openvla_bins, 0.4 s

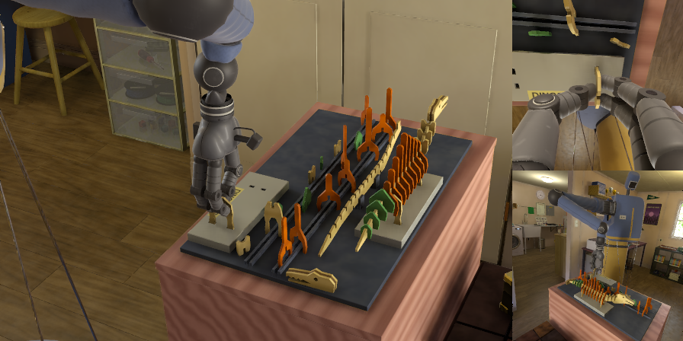R -67 59 1501, 1 88 47, -49 41 -77, 0, tips 0 -11 176, 15 10 178, -15 10 178. Base. Camera 927, -5 -85 -53

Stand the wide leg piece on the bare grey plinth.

128 133 131 128 128 128 0 128 128 128 128 128 128 128 128 128 128 128 128
